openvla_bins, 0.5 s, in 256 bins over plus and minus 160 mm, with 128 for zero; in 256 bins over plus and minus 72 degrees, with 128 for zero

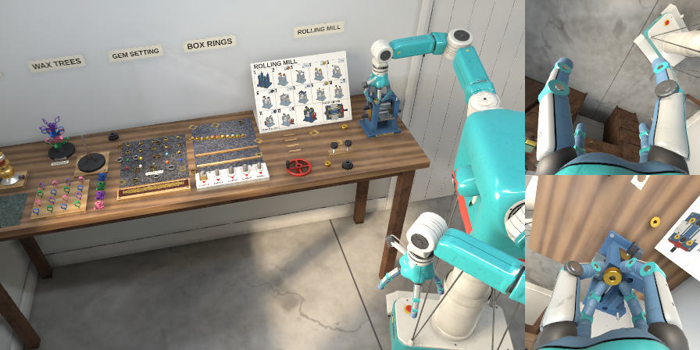R 466 -307 1919, 7 75 66, 7 -67 74, 32, tips 0 -23 123, 22 0 123, 0 22 123, -22 0 123. L 374 285 1188, 4 74 67, 13 -67 73, 126, tips 0 73 123, 73 0 123, 0 -73 123, -73 0 123. Base. Camera 1252, -5 -74 -67

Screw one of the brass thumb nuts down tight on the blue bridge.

128 130 129 124 80 86 63 128 128 128 128 128 128 128 128 128 128 128 128 128 128 128 128 128 128 255 128 128 128 128 128 128 128 128 128 128 128 128 128 128 128
